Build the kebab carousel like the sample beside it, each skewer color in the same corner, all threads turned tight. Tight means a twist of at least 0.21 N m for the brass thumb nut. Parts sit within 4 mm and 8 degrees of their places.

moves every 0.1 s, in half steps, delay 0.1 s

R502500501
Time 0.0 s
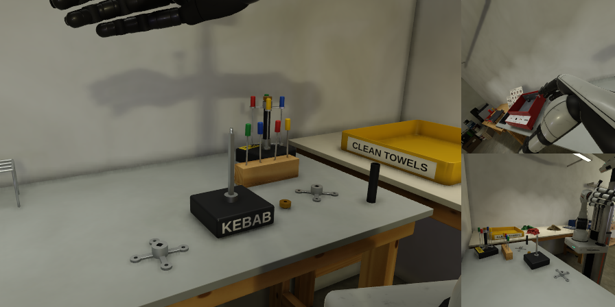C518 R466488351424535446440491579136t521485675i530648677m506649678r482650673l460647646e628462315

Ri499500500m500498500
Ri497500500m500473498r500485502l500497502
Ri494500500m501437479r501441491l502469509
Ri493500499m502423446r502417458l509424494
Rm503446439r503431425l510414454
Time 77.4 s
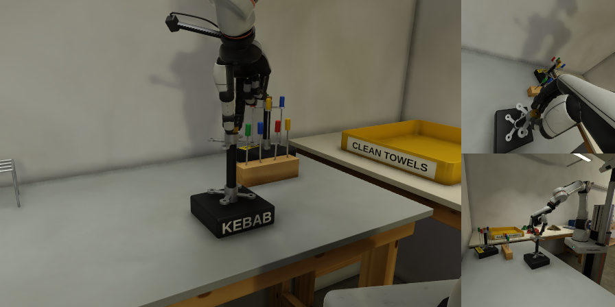C518 R500545456499600500528500596019t521546676i534585678m508587678r485561580l469559572e567450353

hold
hold
R504498499498536499500
R503498497498566499500
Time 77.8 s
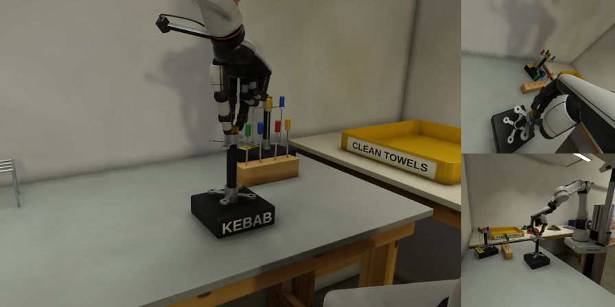C518 R500545456499600500543500590019t521546676i534585678m508587678r485561580l469559572e564451356

R501498498499550498500
R503498497499518498500
hold
hold
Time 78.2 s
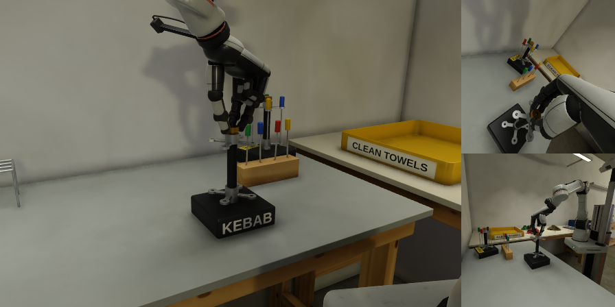C518 R500545456500600501563500578019t519546676i534584678m509588678r485561580l469559572e558454360

R507498494498524501500
R509498493498548501500
R507498494499558498500
R505498495499554498500t504521493
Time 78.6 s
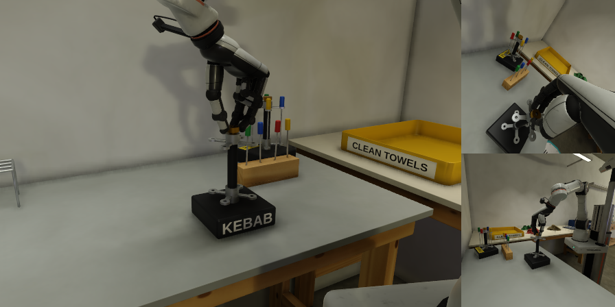C518 R501545456500600501582500557019t519545676i534584678m509588678r485561580l469559572e552458365

R505500495498534501500
hold
Rt506522494m499485494
hold
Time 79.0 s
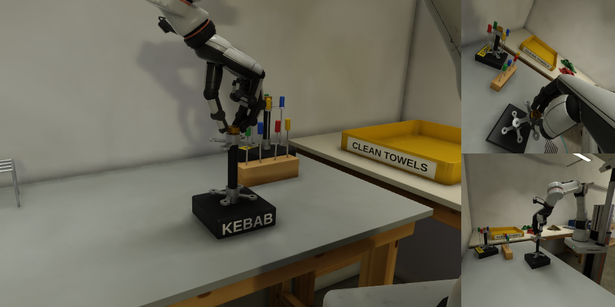C518 R501545456500600501590500545018t521546676i534583677m509588678r485561580l469559572e549460368

R503498495
hold
R503498495500506500500
R504498493500528500500
R506498490498548501500
R506500490498536501500
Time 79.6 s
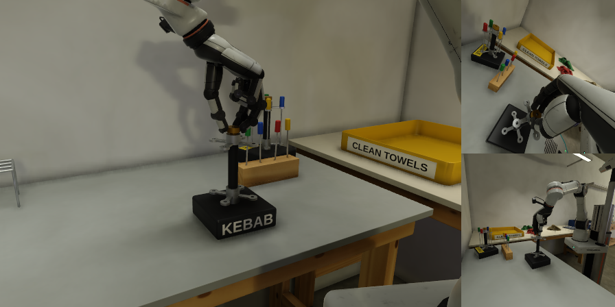C518 R501545455500600501595500532017t521546676i534583677m509588678r485561580l469559572e546463372

R504500491498514501500
hold
hold
Rt504520494i498492498m500489495
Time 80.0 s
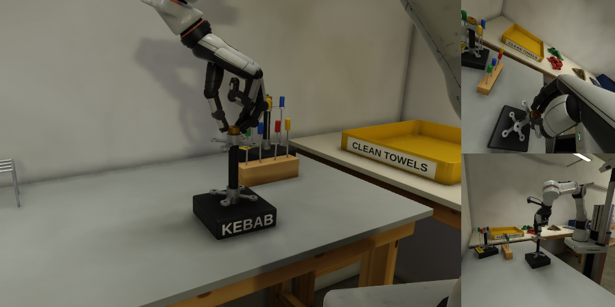C518 R501545455500600501598500521018t520546676i534583677m509588678r485561580l469559572e545464373

Rt504512497i499502501
Rt503493502i498524505m498472473r500500502l500500501
R502500493t499459503i495542504m498471453r500498506l501499504
Rt497448501i491553499m499475437r501495507
Rt499461498m500489449r500498506l501497509
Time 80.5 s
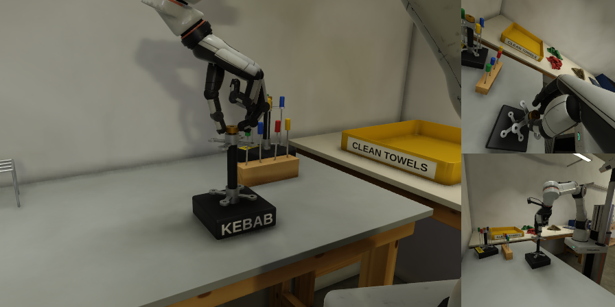C518 R502546454499600500598501521048t522521680i530617683m507563643r485559584l469558575e545464373

Rt501477496i493522494m501501476r500499504
Rt501488497m501501491r500500503
Rt500492498r500500503l501500503
Rr500500503
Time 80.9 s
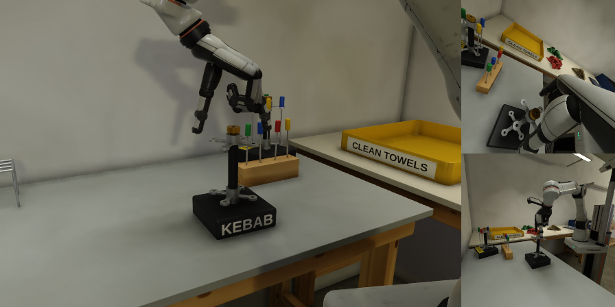C518 R501545454500600500598500521096t521487676i522647676m508562606r486557590l469556582e545464373

Ri500501500r500500503l501500502
Rr500500503
hold
hold
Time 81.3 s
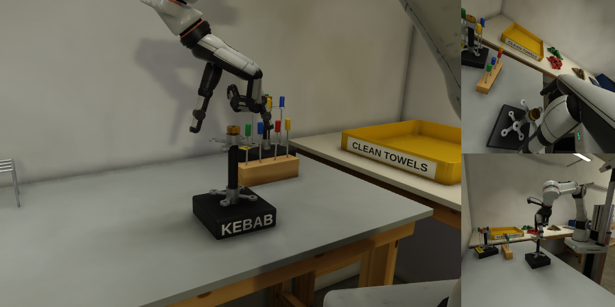C518 R501545454500600500598500521100t521484675i522649676m509562606r486557594l470556585e545464373

hold
R502478499t500506502i500494502
R505458503500498500500t500511502i500487502
R514446521502492501500t500515501i500483501
R526450543505484505500t500511500
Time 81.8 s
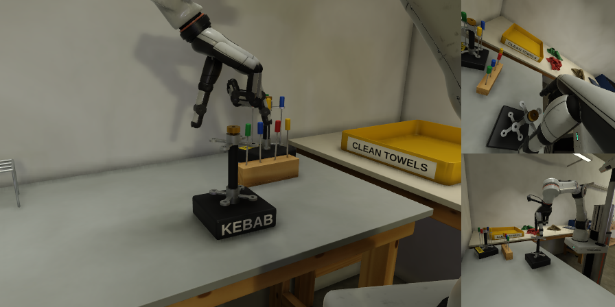C518 R502540455500600500597500522086t521493677i522638679m509562605r486557594l470556585e547463373

R540466568510470508500t500509499i500491499
R549488586513460509500t500510499i500489500
R550502592516454512500t500512500i500486501
R550506592518450514500t500513500i500486500
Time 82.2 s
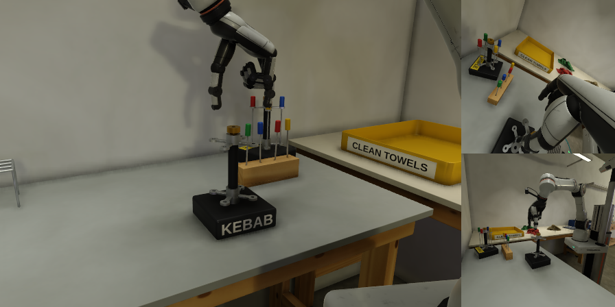C518 R510535472493600506589503545064t522507676i522623678m509562605r486557594l470556585e556458371

R549508586520452513500t500512500i500488500
R548512584521452515500t500510500i500488500
R547518587519452516500t500510500i500488500
R548522592519450516500t500510500i500495500
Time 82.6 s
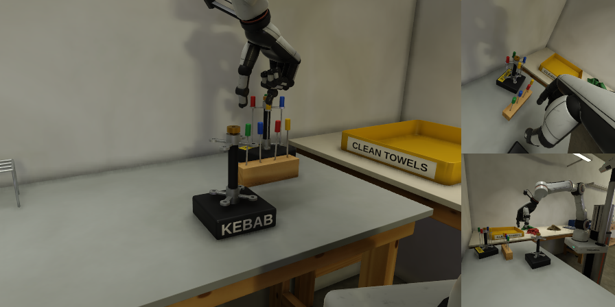C518 R518538492480597512566505575041t522521676i522606678m509562605r486557594l470556585e566455369

R546524593518456514500t500510500i500495500
R542526586518464512500t500499500i500498500
R528528565515476508500t500505499i500489498m500500498r500500498l500500498
R513528540510488506500t500502500i499498500m500500501r500500499l500499500
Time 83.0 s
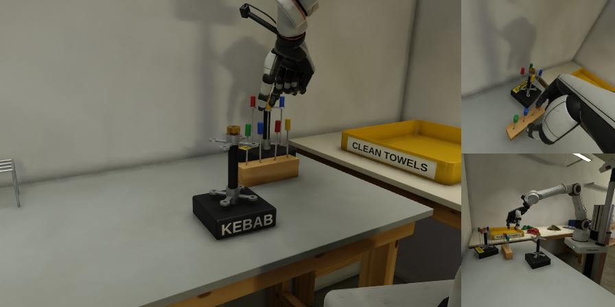C518 R526543511468594513539501592031t522529677i522600678m509562605r486557594l470556585e571457377

R503518518t500504500m500500501r500500501
R501506504504500501500i500499500m500500501r500500501l500500501
Rt500511498i501488497m500500497r500501497l500501497
Rt500501500i500501500m499500500r500501500l500501500
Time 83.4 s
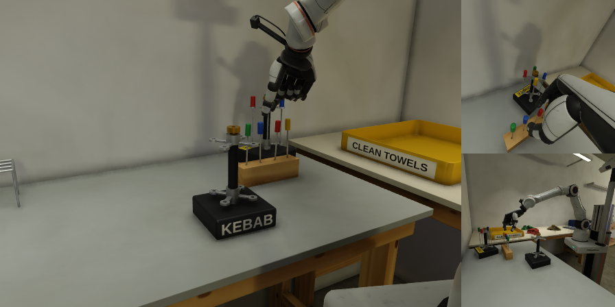C518 R527547515466593515536498593025t522533676i522597678m509562605r486557594l470555585e571458379

Rm500500501r500500501
hold
hold
R499500498
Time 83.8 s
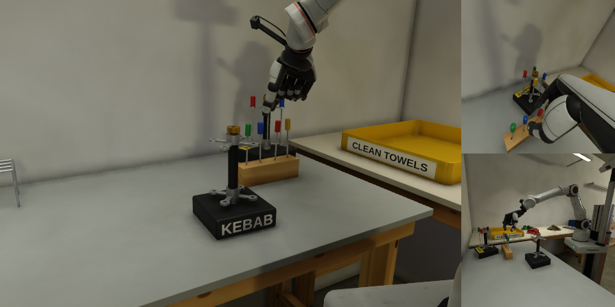C518 R527547515466593515536498593024t521534676i522599678m509562605r486557594l469556585e571458379

hold
hold
hold
R496510499t500504500i500497500
R488524501499500498500t500505500i500495500
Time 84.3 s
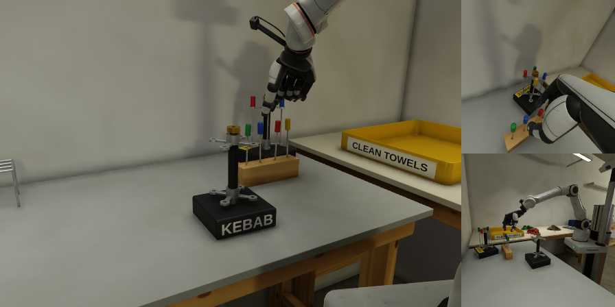C518 R526547515466593515536498593024t521534676i522599678m509562605r486557594l469556585e570459379

R483536505
R483536505t500504500i500495500
R487534504t500503500i500495500
R490526503t500503500i500495500
